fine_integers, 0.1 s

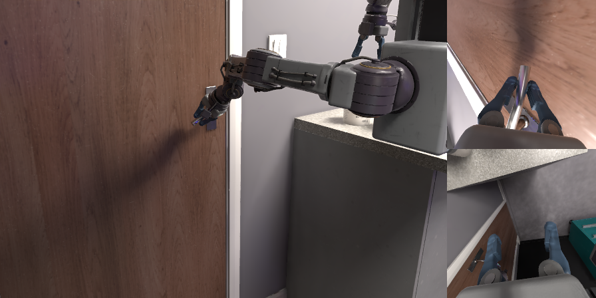R 324 -166 1190, 6 6 -100, -100 -4 -6, 72. L 651 220 995, 72 18 -67, 62 26 74, 14. Base. Camera -447 939 1332, 76 -56 -32, -59 -80 0
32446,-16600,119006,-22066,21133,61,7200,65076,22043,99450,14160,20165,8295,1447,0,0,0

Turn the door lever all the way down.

32479,-16657,119046,-22070,21136,41,7200,65312,21080,97420,13245,20264,6336,0,0,0,-4
